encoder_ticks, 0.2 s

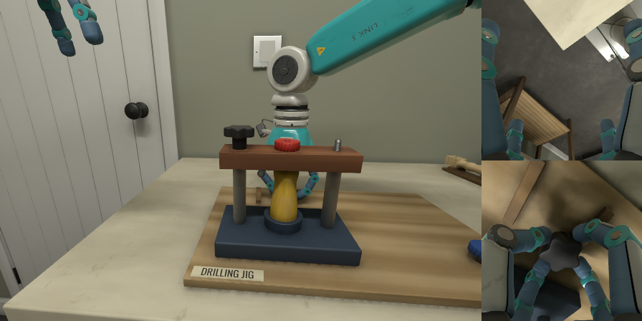R joints 99 30 -107 69 -67 65 -20, 544 -111 35, 0 -1 -100, -32 -95 1, 32, tips 0 -21 122, 23 0 122, 0 24 122, -22 0 122. L joints 97 61 -62 107 -69 103 -19, 407 196 270, 0 0 -100, 0 -100 0, 126, tips 0 73 123, 73 0 123, 0 -73 123, -73 0 123. Torso joints 437. Base. Camera 170 -5 215, 95 -5 -30, -5 -100 0
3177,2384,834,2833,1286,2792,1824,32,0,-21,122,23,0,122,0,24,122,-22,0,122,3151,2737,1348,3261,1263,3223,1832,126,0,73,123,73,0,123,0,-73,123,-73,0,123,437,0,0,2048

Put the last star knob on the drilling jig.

3208,2405,849,2851,1300,2823,1820,17,0,-8,115,1,0,111,0,2,111,-2,0,112,3151,2737,1348,3262,1263,3223,1832,126,0,73,123,73,0,123,0,-73,123,-73,0,123,437,0,0,2048
